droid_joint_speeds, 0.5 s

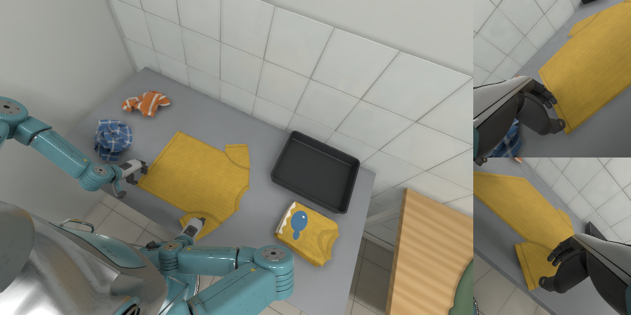R joints 68 37 -125 136 2 -92 118, 286 -141 834, 0 0 -100, 100 0 0, 35, tips 15 22 124, 21 72 125, 4 72 125. L joints 78 44 -124 126 10 -73 111, 371 176 834, 0 0 -100, -100 0 0, 35, tips 15 -22 124, 21 -72 125, 4 -72 125. Torso joints 353. Base. Camera 207 -290 1692, 45 16 -88, 45 -89 7

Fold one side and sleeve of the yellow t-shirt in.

[-0.03, 0.00, -0.01, -0.04, -0.03, 0.02, 0.01, 0.63, 0.000, 0.000, 0.000, 0.000, 0.000, 0.000, 0.000, 0.000, 0.000, -0.03, -0.01, 0.00, -0.04, -0.03, 0.01, 0.01, 0.63, 0.000, 0.000, 0.000, 0.000, 0.000, 0.000, 0.000, 0.000, 0.000, 0.000, 0.000, 0.000, 0.000]
